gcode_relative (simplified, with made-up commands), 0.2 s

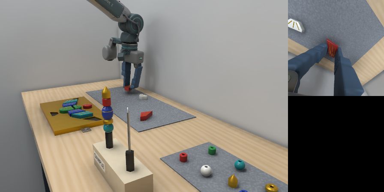R 746 -9 32, -1 12 -99, -9 99 12, 26. Base. Camera 84 -739 269, 69 67 -28, 69 -73 -2

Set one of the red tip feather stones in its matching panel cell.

G91 G1 X-24.6 Y-15.0 Z12.3 A0.0 B0.0 C-8.7 S20.2
